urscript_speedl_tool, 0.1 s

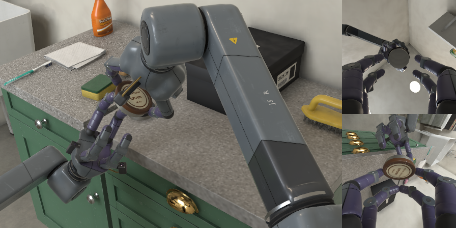R -70 425 754, -23 70 68, -73 -58 35, 72, tips 22 -45 176, 22 46 176, -22 7 167, -22 -7 167. L -125 496 756, 55 -81 -19, 4 -21 98, 76, tips 22 48 176, 22 -47 176, -22 -47 176, -22 47 176. Camera 658, -2 54 84, 100 4 0

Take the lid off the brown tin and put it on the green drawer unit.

speedl(in_tool([0.000, 0.000, 0.000, 0.00, 0.00, 0.00]), a=5) # right
rq_move(158) # right
set_thumb([0.000, 0.000, 0.000]) # right
set_index([0.000, 0.000, 0.000]) # right
set_middle([0.000, 0.000, 0.000]) # right
set_ring([0.000, 0.000, 0.000]) # right
speedl(in_tool([0.000, -0.001, 0.029, 0.00, 0.00, 0.00]), a=5) # left
rq_move(127) # left
set_thumb([0.000, 0.000, 0.000]) # left
set_index([0.000, 0.000, 0.000]) # left
set_middle([0.000, 0.000, 0.000]) # left
set_ring([0.000, 0.000, 0.000]) # left
